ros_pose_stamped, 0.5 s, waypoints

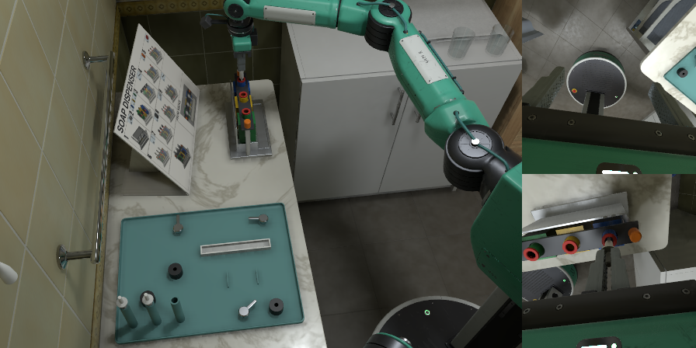R 201 -921 204, 0 -2 -100, -46 -89 1, 6. L 578 -17 360, 0 0 -100, 0 -100 0, 110. Base. Camera 793 47 1175, -34 -50 -79, -83 56 0
right_pose: {position: {x: 0.2009, y: -0.9211, z: 0.2038}, orientation: {x: 0.972, y: -0.236, z: 0.003, w: 0.007}}
right_gripper: {position: 0.0064}
left_pose: {position: {x: 0.5784, y: -0.0170, z: 0.3603}, orientation: {x: -1.000, y: -0.001, z: 0.001, w: 0.001}}
left_gripper: {position: 0.1100}
base: {forward: 0.0000, left: 0.0000, turn_left: 0.000}

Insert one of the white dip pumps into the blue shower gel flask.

right_pose: {position: {x: 0.2019, y: -0.9217, z: 0.1956}, orientation: {x: 0.972, y: -0.236, z: 0.003, w: 0.007}}
right_gripper: {position: 0.0000}
left_pose: {position: {x: 0.5783, y: -0.0170, z: 0.3603}, orientation: {x: -1.000, y: -0.001, z: 0.001, w: 0.002}}
